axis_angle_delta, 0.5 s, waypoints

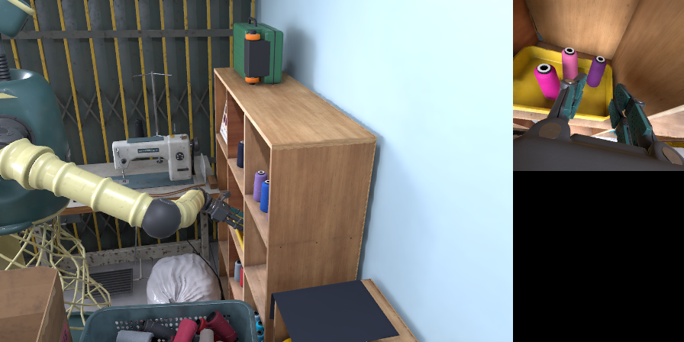R 837 38 155, 83 -2 -56, -2 -100 0, 49. Base. Camera 614 -1480 1108, 16 89 -42, 99 -17 2

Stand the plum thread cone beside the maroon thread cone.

position: 6.7 0.3 -0.5; rotation: 0.39 -0.23 0.89 0.9
